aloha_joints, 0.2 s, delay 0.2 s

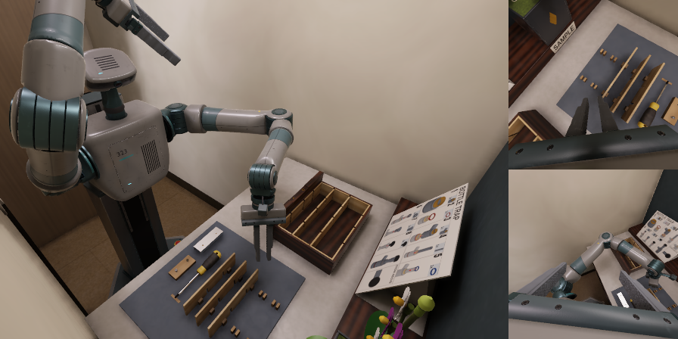R joints 129 7 -34 96 114 -99 -116, 276 90 677, 18 67 -72, 84 -48 -24, 128. L joints 96 26 -92 98 -94 71 26, 666 18 143, 24 -26 -93, -75 -67 0, 22. Torso joints 668. Base. Camera 914 -410 849, -45 66 -60, 81 58 3
[1.676, 0.450, -1.605, 1.716, -1.634, 1.238, 0.450, 0.18, 2.252, 0.119, -0.591, 1.680, 1.993, -1.736, -2.033, 1.00, 0.668, 0.000, 0.000, 0.000]

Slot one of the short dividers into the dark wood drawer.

[1.617, 0.277, -1.531, 1.483, -1.441, 1.274, -0.258, 0.18, 2.253, 0.119, -0.591, 1.678, 1.993, -1.736, -2.034, 1.00, 0.668, 0.000, 0.000, 0.000]
